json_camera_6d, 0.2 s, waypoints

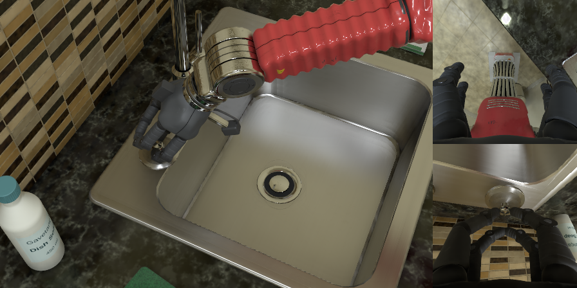R -109 -9 906, -56 42 71, -14 80 -58, 14, tips 18 -15 146, 18 16 146, -18 6 143, -18 -6 143. L 268 348 417, 2 59 81, -33 -76 56, 126, tips 18 74 147, 18 -74 147, -18 -74 147, -18 74 147. Camera 962, -1 -59 -81
{"right": {"position": [-0.109, -0.009, 0.906], "rotation": [0.815, 0.430, 0.388, -0.145, 0.800, -0.582], "gripper": 0.014, "thumb": [0.018, -0.015, 0.146], "index": [0.018, 0.016, 0.146], "middle": [-0.018, 0.006, 0.143], "ring": [-0.018, -0.006, 0.143]}, "left": {"position": [0.268, 0.348, 0.417], "rotation": [-0.945, 0.273, -0.179, -0.326, -0.763, 0.558], "gripper": 0.126, "thumb": [0.018, 0.074, 0.147], "index": [0.018, -0.074, 0.147], "middle": [-0.018, -0.074, 0.147], "ring": [-0.018, 0.074, 0.147]}}

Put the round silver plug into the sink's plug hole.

{"right": {"position": [-0.075, -0.021, 0.906], "rotation": [0.818, 0.428, 0.385, -0.145, 0.800, -0.582], "gripper": 0.000, "thumb": [0.018, -0.001, 0.141], "index": [0.018, -0.004, 0.138], "middle": [-0.018, -0.003, 0.138], "ring": [-0.018, 0.003, 0.138]}, "left": {"position": [0.268, 0.348, 0.417], "rotation": [-0.945, 0.271, -0.180, -0.326, -0.764, 0.558], "gripper": 0.126, "thumb": [0.018, 0.074, 0.147], "index": [0.018, -0.074, 0.147], "middle": [-0.018, -0.074, 0.147], "ring": [-0.018, 0.074, 0.147]}}
